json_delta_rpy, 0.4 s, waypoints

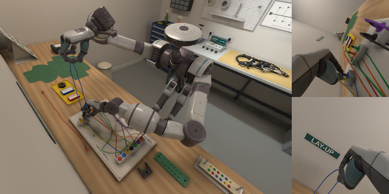R 815 -159 459, 43 -1 -90, 90 0 43, 0, tips 24 50 134, 28 65 135, 9 56 78. L 825 -170 81, 61 -24 -75, 1 95 -30, 0, tips 19 -50 153, 27 -70 156, 9 -56 79. Base. Camera 1007 428 777, -59 -45 -67, -67 73 11

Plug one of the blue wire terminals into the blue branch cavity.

{"right": {"position": {"x": 1.3, "y": 0.0, "z": -1.1}, "rotation": {"roll": 0.2, "pitch": 0.5, "yaw": 0.0}, "thumb": {"thumb_x": 4.3, "thumb_y": 22.1, "thumb_z": -14.5}, "index": {"index_x": 4.4, "index_y": -19.4, "index_z": -13.6}, "middle": {"middle_x": 0.0, "middle_y": 0.0, "middle_z": -0.1}}, "left": {"position": {"x": 1.2, "y": 1.7, "z": -15.0}, "rotation": {"roll": 1.0, "pitch": 0.0, "yaw": 0.2}, "thumb": {"thumb_x": 4.8, "thumb_y": -15.6, "thumb_z": -5.4}, "index": {"index_x": 1.7, "index_y": 20.6, "index_z": -7.6}, "middle": {"middle_x": 0.0, "middle_y": 0.9, "middle_z": -0.1}}, "base": {"forward": -0.8, "left": 0.1, "turn_left": 0.0}}
